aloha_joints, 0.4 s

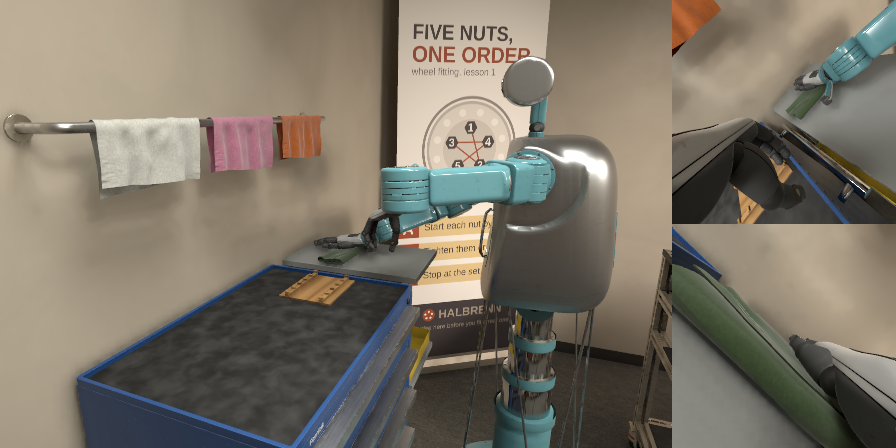R joints 60 11 -79 63 -5 -49 81, 657 -49 920, 42 2 -91, 91 4 42, 28, tips 49 105 74, 26 143 97, 5 153 102. L joints 96 55 -97 139 49 -77 80, 402 167 1073, 0 1 -100, -99 16 0, 42, tips 15 -18 124, 21 -76 126, 4 -75 126. Torso joints 390. Base. Camera -27 1288 1439, 44 -86 -24, -89 -46 -1
[1.668, 0.954, -1.697, 2.418, 0.861, -1.352, 1.400, 0.44, 0.015, -0.018, 0.124, 0.021, -0.076, 0.126, 0.004, -0.075, 0.126, 1.039, 0.190, -1.379, 1.097, -0.088, -0.850, 1.421, 0.29, 0.049, 0.105, 0.074, 0.026, 0.143, 0.097, 0.005, 0.153, 0.102, 0.390, 0.000, 0.000, 0.000]

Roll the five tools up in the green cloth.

[1.668, 0.954, -1.697, 2.418, 0.861, -1.352, 1.400, 0.44, 0.015, -0.018, 0.124, 0.021, -0.076, 0.126, 0.004, -0.075, 0.126, 1.045, 0.200, -1.374, 1.122, -0.078, -0.866, 1.407, 0.29, 0.048, 0.105, 0.074, 0.026, 0.143, 0.097, 0.005, 0.153, 0.102, 0.390, 0.000, 0.000, 0.000]
